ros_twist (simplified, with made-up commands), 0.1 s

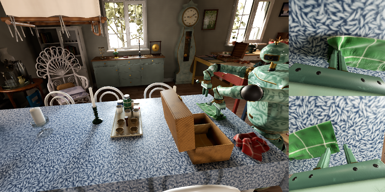R 496 -194 95, -1 4 -100, 26 -96 -4, 40. L 442 61 43, -16 -5 -99, 26 -97 1, 2. Base. Camera 857 1073 683, 16 -88 -44, -99 -17 -3

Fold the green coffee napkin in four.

right_twist: {linear: {x: 0.000, y: 0.000, z: 0.000}, angular: {x: 0.00, y: 0.00, z: 0.00}}
right_gripper: {position: 0.040}
left_twist: {linear: {x: 0.001, y: 0.001, z: 0.009}, angular: {x: 0.00, y: 0.04, z: 0.00}}
left_gripper: {position: 0.003}
cmd_vel: {linear: {x: 0.000, y: 0.000}, angular: {z: 0.00}}
